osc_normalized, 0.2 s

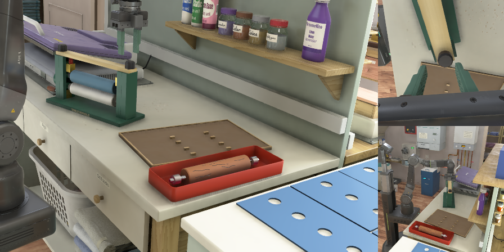R 517 15 243, 0 0 -100, 100 -1 0, 48. Camera -444 -1162 570, 69 64 -35, 70 -71 7

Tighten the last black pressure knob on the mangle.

[-0.185, -0.033, 0.124, 0.000, 0.000, 0.000, 0.13]
